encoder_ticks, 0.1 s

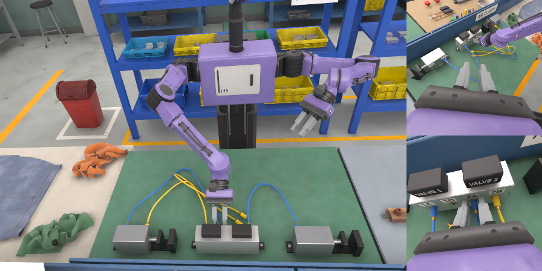R joints 102 15 49 79 36 51 84, 701 -91 57, 74 -3 -67, -3 -100 0, 23. L joints 91 77 108 120 91 64 -27, 508 189 309, 47 -63 -62, -80 -60 0, 23. Torso joints 764. Base. Camera 1293 -40 972, -76 -9 -64, -4 99 -9
3210,2218,2610,2949,2462,2632,3000,23,3084,2928,3275,3417,3083,2778,1736,23,764,0,0,2048

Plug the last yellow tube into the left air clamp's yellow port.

3262,2234,2593,3019,2464,2651,3022,23,3078,2897,3260,3427,3036,2749,1801,23,763,0,0,2048
